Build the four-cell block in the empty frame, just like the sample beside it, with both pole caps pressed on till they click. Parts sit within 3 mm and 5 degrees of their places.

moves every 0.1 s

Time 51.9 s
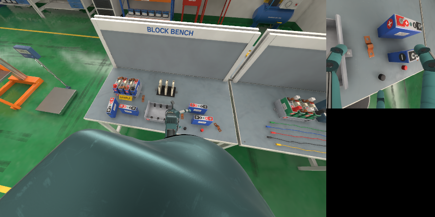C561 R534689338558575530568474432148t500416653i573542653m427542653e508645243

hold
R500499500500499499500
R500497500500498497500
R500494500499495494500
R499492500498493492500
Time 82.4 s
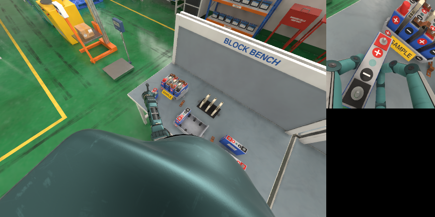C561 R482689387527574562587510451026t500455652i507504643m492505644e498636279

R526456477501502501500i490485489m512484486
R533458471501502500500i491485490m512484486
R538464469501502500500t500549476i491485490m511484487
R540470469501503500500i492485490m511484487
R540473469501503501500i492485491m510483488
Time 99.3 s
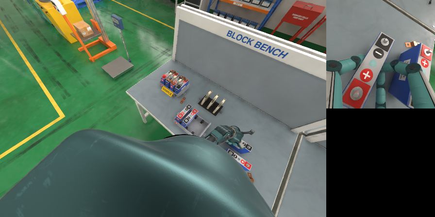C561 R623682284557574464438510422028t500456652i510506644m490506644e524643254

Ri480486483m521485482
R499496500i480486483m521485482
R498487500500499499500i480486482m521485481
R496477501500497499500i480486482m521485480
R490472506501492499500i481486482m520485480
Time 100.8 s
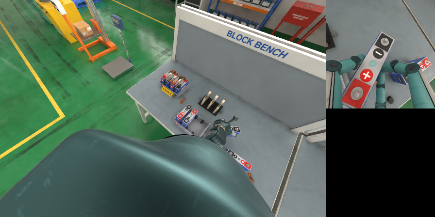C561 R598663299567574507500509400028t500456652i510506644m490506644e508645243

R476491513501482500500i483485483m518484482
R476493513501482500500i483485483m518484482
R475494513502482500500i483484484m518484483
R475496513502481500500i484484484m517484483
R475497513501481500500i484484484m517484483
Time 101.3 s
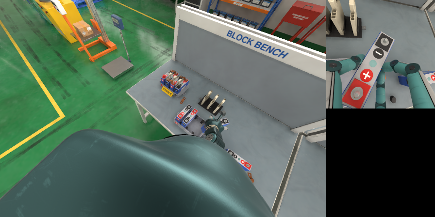C561 R585661307561574530534510406028t500456652i510506644m490506644e504645240

R476498513501482500500i484484484m517484483
R476499512501482500500i484484484m517484483
R476499512501481500500i484484484m517484483
R477499512500482500500i484484484m517484483
R478499512500482501500i485484484m516483483
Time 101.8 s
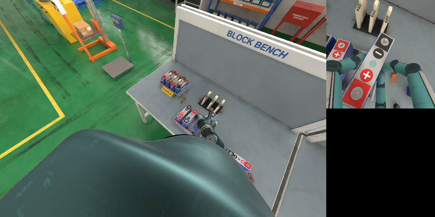C561 R572662315548574548563509423028t500456652i510506644m490506644e504645240

R479501511501483501500i485484484m516483483
R483504508501487501500i485484484m516483483
R488506505501492501500i485484484m516483483
R494504502501496500500i485484484m516483483
Ri485484484m516483483
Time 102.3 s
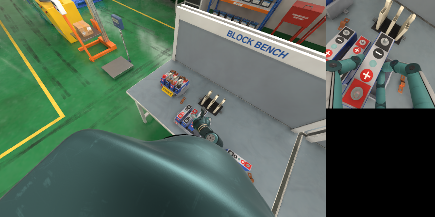C561 R565665320536574557578510438028t500456652i510506644m490506644e505645241

Ri485483484m516483483
R499496498501500501500i485483484m516483483
Ri486483485m516483484
Ri486483485m515483484
R500497499i486483485m515483484
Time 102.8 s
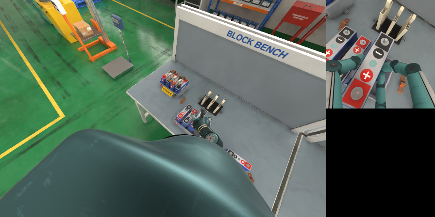C561 R565665320536574557578510438028t500456652i510506644m490506644e505645241

R499497499501500501500i486483485m515483484
R499499499500501501500i486483485m515483484
R500502498498502501500i486483485m515482484
R500507498498503501500i486483485m515482484
R499512498499502501500i487483485m514482484
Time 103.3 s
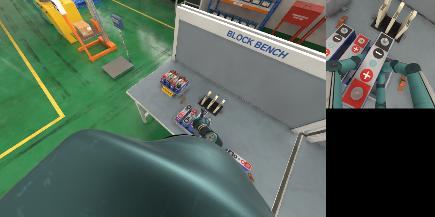C561 R565667320537575554576509436028t500456652i510506644m490506644e505645241

R499515498i487483485m514482484
R499516498i487483485m514482484
R500515498502500501500i487483485m514482484
R499514498i487482485m514482484
R500512498i487482485m514482484
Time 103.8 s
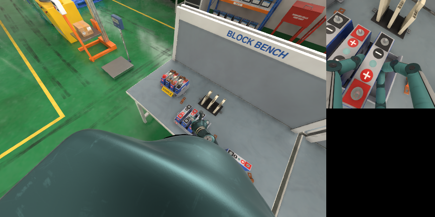C561 R565677319537575555576510436028t500456652i510506644m490506644e504645240

R499511498501500501500i487482485m514482484
R499507499i487482485m514482484
Ri487482486m514482485
Ri487482486m514481485
Ri487482485m514481484
Ri488482486m513481485
R500502499499500500500t500526492i492492493m508492493
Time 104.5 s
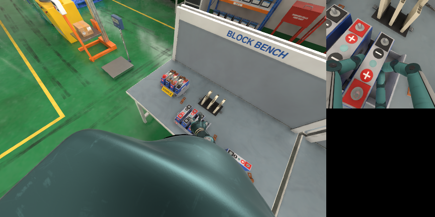C561 R565681319536575555576511436028t500456652i510506644m490506644e503645240

R500501499t500499500i499500500m501500500
Ri501500500m499500500
Rt500499500i502501500m498501500
Rt500499500i503502501m497502501
Rt500499500i503502501m497502501
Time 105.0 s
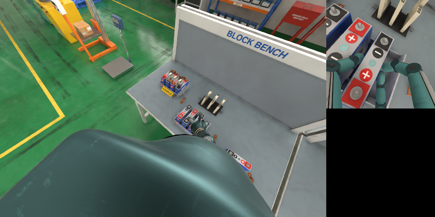C561 R566681319536576555576510436032t500452652i511506644m489506644e504645240

Rt500495500i514508505m486508505
Rt500495500i521512506m479512506
Rt500495500i520512506m480512506
Rt500496500i514508503m486508503
hold
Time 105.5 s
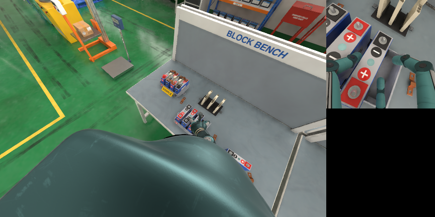C561 R566681319536576555576510436069t500448652i533519652m467519652e503645240

Ri504502501m496502501
hold
hold
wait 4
R498490501
R499480500500501500500t500490500i506503500m494503500
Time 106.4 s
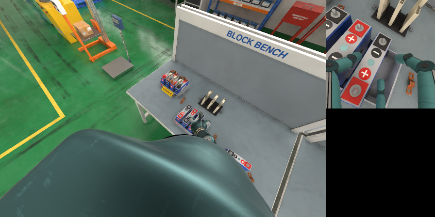C561 R565678319536576554576510435075t500447652i537521653m463521653e504645240

R505476493500505500500t500489500
R511478485500510500500t500489500
R516484479501515499500t500499500
R520490475501519499500t500506500
R521492473500520500500t500508500
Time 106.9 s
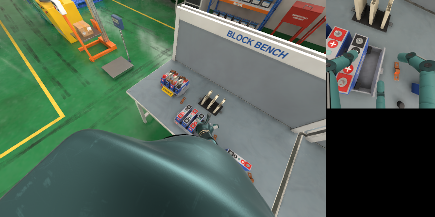C561 R574669309549575544557511419088t500441652i542524652m458524653e500645238

R521493474500520500500t500507500
R521493474500520499500t500506500
R520494474500519499500t500505500
R521495473500519499500t500505500
R521495473499520499500
